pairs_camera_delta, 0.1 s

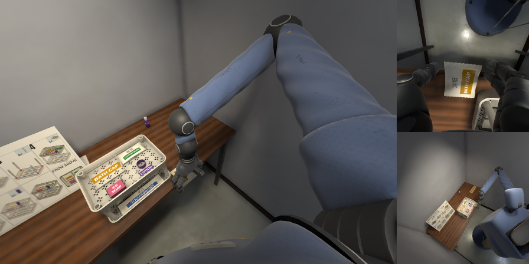R -46 226 728, -1 69 73, -70 51 -50, 102, tips 0 -63 177, 15 61 178, -15 62 179. Base. Head -15 47. Camera 709, 0 -68 -73

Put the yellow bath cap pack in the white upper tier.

position x=+2 y=+3 z=+2 rotation rx=+0.4 ry=+0.3 rz=-0.3 grip=+1 thumb thumb_x=+0 thumb_y=+0 thumb_z=+0 index index_x=+0 index_y=+0 index_z=+0 middle middle_x=+0 middle_y=+0 middle_z=+0 | base forward=+0 left=+0 turn_left=+0.0 | head pan=+0.1 tilt=+0.0
